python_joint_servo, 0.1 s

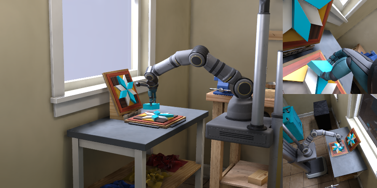R joints -29 49 -37 77 -12 52 84, 591 -52 89, 0 -1 -100, 30 -95 0, 35, tips 14 14 105, 18 61 105, 3 62 105. Torso joints 514. Base. Camera -437 1891 527, 49 -86 -17, -87 -49 1
arm.servo_j([-0.511, 0.856, -0.646, 1.341, -0.203, 0.916, 1.470])
arm.gripper.move(0.035)
arm.move_thumb(0.014, 0.014, 0.105)
arm.move_index(0.018, 0.061, 0.105)
arm.move_middle(0.003, 0.062, 0.105)
torso.move(0.514)
base.move(0.000, 0.000, 0.000)

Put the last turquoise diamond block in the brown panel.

arm.servo_j([-0.559, 0.940, -0.651, 1.195, -0.149, 1.130, 1.641])
arm.gripper.move(0.020)
arm.move_thumb(0.014, 0.019, 0.104)
arm.move_index(0.017, 0.058, 0.105)
arm.move_middle(0.003, 0.061, 0.105)
